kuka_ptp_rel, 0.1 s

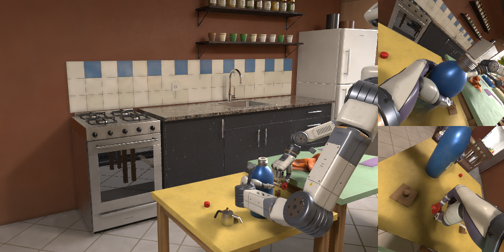R joints 48 52 -79 96 84 -39 -37, 483 -171 70, 0 0 -100, 34 94 0, 7, tips 15 31 124, 16 61 126, 7 44 67, -10 40 59, -21 40 53. L joints 13 31 -37 87 121 -38 -12, 477 34 140, -27 -94 -21, -96 27 -1, 85, tips 15 2 124, 21 -99 125, 4 -98 125, -12 -97 121, -28 -94 107. Torso joints 763. Base. Camera -151 1212 641, 64 -74 -20, -76 -65 -1

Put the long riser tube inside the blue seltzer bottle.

R: PTP_REL {A1 1.05, A2 0.83, A3 0.55, A4 1.70, A5 0.12, A6 -1.51, A7 1.38}
R: GRIP(0.0)
R: SET_middle({middle_x 0.0, middle_y 0.0, middle_z -0.9})
R: SET_ring({ring_x 0.1, ring_y 1.0, ring_z -1.0})
L: GRIP(70.3)
